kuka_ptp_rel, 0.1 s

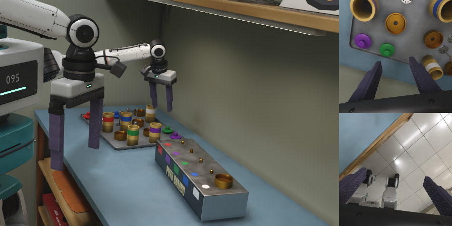R joints 149 19 -135 98 -36 74 -133, 424 -121 260, 0 0 -100, 0 -100 0, 128. L joints 124 107 -105 79 64 -94 -129, 253 772 121, 5 28 -96, -99 15 0, 61. Torso joints 374. Base. Camera 911 -870 637, -34 89 -29, 92 38 9

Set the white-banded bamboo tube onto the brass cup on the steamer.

R: PTP_REL {A1 0.02, A2 -0.02, A3 0.03, A4 -0.08, A5 0.04, A6 0.09, A7 -0.02}
L: PTP_REL {A1 0.84, A2 0.11, A3 0.67, A4 -4.12, A5 -1.20, A6 0.59, A7 -3.68}
